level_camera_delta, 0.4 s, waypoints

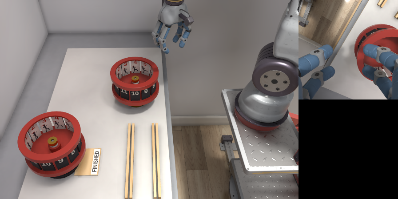R 74 527 772, 0 100 0, -84 0 -54, 43, tips 19 -29 147, 18 30 147, -18 30 146, -18 -30 147. Base. Camera 807, 0 72 70, 100 0 0

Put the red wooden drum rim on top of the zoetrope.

done
